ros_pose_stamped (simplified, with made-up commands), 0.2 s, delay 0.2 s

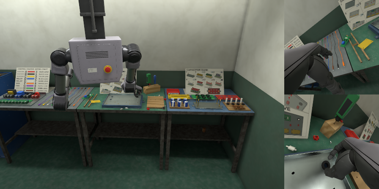R 585 -337 830, 3 -2 -100, 47 -88 4, 15, tips 15 24 125, 22 65 126, 5 43 74, -11 40 66, -27 38 60. L 460 309 1007, 0 0 -100, -100 0 0, 96, tips 15 12 123, 26 -105 124, 5 -106 125, -16 -106 122, -40 -102 103. Base. Camera -1136 -51 1599, 90 -18 -40, -20 -98 -1
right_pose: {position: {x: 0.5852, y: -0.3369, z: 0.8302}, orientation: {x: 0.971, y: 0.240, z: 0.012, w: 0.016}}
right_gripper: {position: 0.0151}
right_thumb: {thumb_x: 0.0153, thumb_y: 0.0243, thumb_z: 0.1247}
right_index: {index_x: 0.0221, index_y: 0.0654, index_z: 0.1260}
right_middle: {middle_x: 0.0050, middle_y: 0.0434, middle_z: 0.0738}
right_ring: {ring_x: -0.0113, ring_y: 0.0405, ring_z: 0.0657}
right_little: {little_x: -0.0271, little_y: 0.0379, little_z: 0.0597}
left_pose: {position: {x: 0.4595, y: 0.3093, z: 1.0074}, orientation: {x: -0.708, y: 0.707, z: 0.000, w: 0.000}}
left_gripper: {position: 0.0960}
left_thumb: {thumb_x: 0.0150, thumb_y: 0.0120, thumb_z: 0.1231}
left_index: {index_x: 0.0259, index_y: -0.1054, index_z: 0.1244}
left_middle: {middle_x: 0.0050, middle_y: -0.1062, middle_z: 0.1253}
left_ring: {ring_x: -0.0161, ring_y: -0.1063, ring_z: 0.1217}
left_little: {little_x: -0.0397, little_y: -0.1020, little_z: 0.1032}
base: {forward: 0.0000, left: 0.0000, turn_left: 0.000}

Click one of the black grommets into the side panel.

right_pose: {position: {x: 0.5854, y: -0.3367, z: 0.8330}, orientation: {x: 0.986, y: 0.167, z: 0.011, w: 0.020}}
right_gripper: {position: 0.0042}
right_thumb: {thumb_x: 0.0153, thumb_y: 0.0321, thumb_z: 0.1238}
right_index: {index_x: 0.0218, index_y: 0.0593, index_z: 0.1250}
right_middle: {middle_x: 0.0050, middle_y: 0.0432, middle_z: 0.0738}
right_ring: {ring_x: -0.0116, ring_y: 0.0408, ring_z: 0.0655}
right_little: {little_x: -0.0274, little_y: 0.0378, little_z: 0.0597}
left_pose: {position: {x: 0.4597, y: 0.3095, z: 1.0076}, orientation: {x: -0.708, y: 0.707, z: 0.001, w: 0.000}}
